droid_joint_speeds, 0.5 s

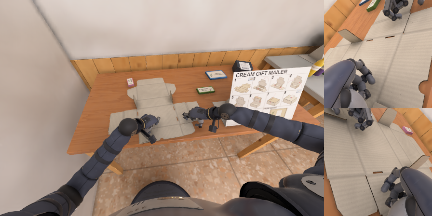R joints 40 67 -67 113 69 -33 -7, 460 -220 791, 7 8 -99, 65 75 10, 30, tips 16 16 107, 16 78 108, 6 43 75, -10 40 66, -21 39 59. L joints 16 18 -42 115 19 -72 9, 447 3 790, 8 -6 -99, -75 66 -10, 29, tips 14 -17 106, 16 -78 108, 6 -43 75, -10 -40 66, -22 -39 59. Torso joints 663. Base. Head -7 51. Camera 122 -8 1370, 63 -8 -77, -12 -99 0

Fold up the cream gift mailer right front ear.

[-0.03, -0.06, 0.00, 0.00, -0.12, 0.00, 0.09, 0.68, 0.000, 0.000, 0.000, 0.000, 0.000, 0.000, 0.000, 0.000, 0.000, 0.000, 0.000, 0.000, 0.000, 0.000, 0.000, 0.00, 0.00, 0.00, 0.00, 0.00, 0.00, 0.00, 0.67, 0.002, 0.002, 0.000, 0.000, 0.000, 0.000, 0.000, 0.000, 0.000, 0.000, 0.000, 0.000, 0.000, 0.000, 0.000, 0.000, 0.000, 0.000, -0.002, 0.00, 0.00]
